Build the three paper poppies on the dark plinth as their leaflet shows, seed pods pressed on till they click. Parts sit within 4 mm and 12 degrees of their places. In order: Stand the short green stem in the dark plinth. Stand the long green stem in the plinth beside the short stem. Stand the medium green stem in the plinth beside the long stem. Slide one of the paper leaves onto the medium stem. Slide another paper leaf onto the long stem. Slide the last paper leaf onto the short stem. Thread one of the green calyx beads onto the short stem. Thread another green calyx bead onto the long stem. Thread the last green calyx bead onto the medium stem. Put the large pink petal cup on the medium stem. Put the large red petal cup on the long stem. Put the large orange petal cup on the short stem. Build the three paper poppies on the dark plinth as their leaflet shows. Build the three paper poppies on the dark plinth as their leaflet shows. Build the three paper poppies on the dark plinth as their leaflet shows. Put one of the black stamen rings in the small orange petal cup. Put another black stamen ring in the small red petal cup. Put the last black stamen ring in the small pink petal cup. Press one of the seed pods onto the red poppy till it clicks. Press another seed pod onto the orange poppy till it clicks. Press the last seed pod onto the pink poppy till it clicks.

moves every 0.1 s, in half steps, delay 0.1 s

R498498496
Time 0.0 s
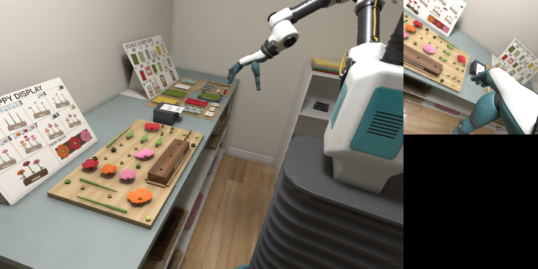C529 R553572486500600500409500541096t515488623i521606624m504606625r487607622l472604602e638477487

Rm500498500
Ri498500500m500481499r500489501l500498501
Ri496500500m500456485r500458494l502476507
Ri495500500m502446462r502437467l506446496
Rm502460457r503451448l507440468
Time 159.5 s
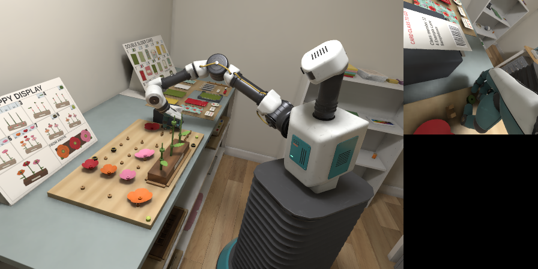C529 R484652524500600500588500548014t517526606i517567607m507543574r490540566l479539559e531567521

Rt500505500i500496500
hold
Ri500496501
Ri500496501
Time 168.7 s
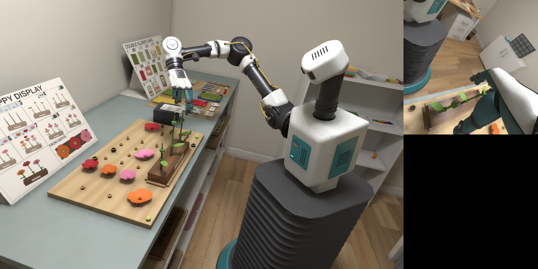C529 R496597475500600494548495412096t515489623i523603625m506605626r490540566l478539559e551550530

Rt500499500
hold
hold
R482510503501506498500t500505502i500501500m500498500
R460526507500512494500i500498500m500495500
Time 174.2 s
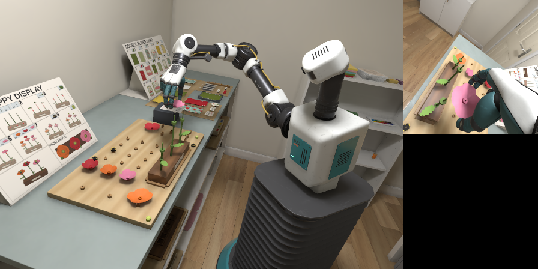C529 R488594477500600499463499407075t515502624i524592625m506592625r490540564l479539558e560556541

hold
hold
R504496501
hold
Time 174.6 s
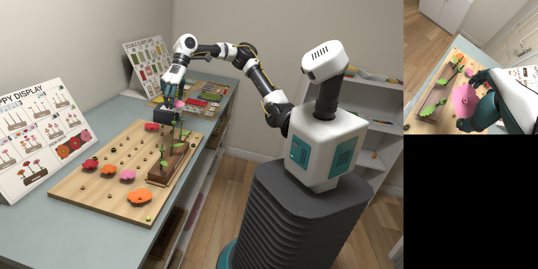C529 R488594477500600500463500407075t515502624i524592625m506592625r490540564l479539558e560556541

R512500499501500502500
R530506496501500504500
R544510494500500506500
R546510493498500509500
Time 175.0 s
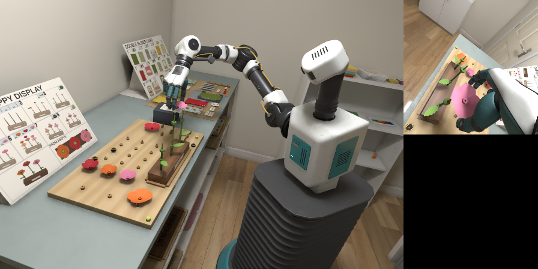C529 R492595477498600500463499407075t515502624i524592625m506592625r490540564l479539558e561559543

R536512494
R517512495
R505510496500498500500
R501506498
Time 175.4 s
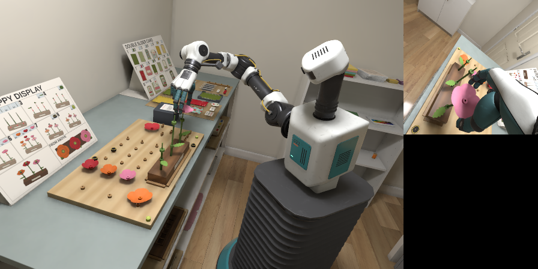C529 R497598476495600499463497407074t515502624i524592625m506592625r490540564l479539558e562570549

R504504499
R504502499
R504502499
hold
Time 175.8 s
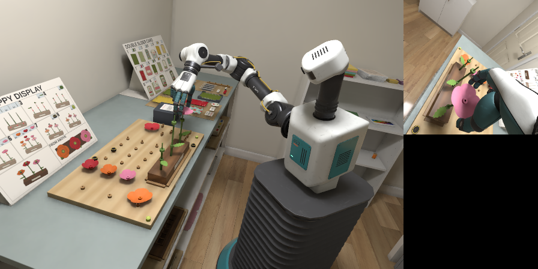C529 R497600476495600499463497407074t515502624i524592625m506592625r490540564l479539558e561573550

R501496498
hold
hold
hold
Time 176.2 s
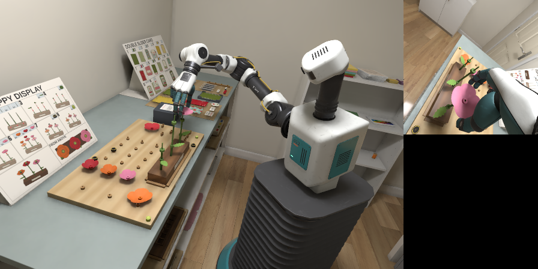C529 R497600476495600499464497407074t515502624i524592625m506592625r490540564l479539558e561573550

hold
R502506499
R501516498
R501522498
R501520498
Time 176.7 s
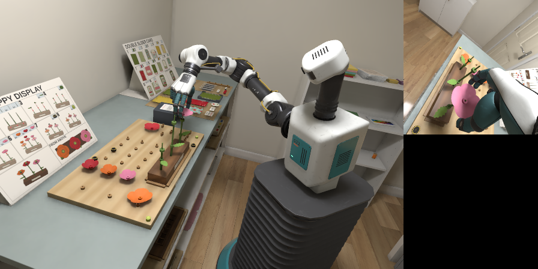C529 R497602476495600499464497407074t515502624i524592625m506592625r490540564l479539558e560575550

hold
R503500497
hold
hold
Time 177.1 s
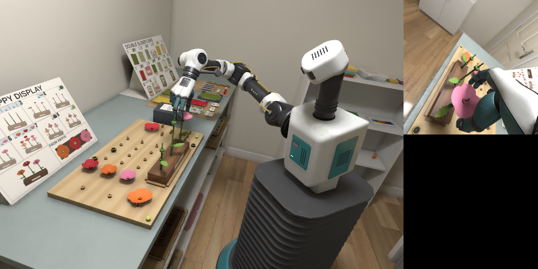C529 R497605476495600499463497407074t515502624i524592625m506592625r490540564l479539558e559579551

R502498499
Rt500500501
Rt500499500i500501500m500501500
Rt500497500i500504500m500504500
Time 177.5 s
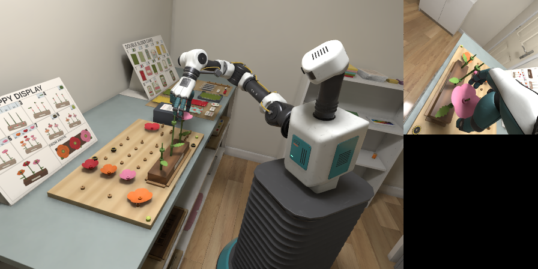C529 R497605476495600499464497407075t515502624i524592625m506591625r490540564l479539558e559580551

Rt500495499i500506500m500506500
Rt500492500i500506500m500507500r500500501l500500501
hold
Rr500500501
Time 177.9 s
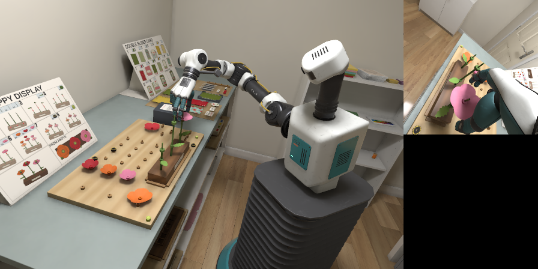C529 R497605476495600499464497407086t515497624i524599625m507597625r490540565l478539558e559580551

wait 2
Rt500501500
hold
R504494499
R504490499
R504480499
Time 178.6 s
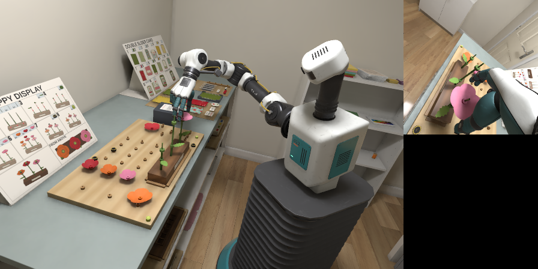C529 R497605476495600499464497407091t515494624i524600625m507600625r490540566l478539559e559580551

R504450499
R504428499
R504442499
hold
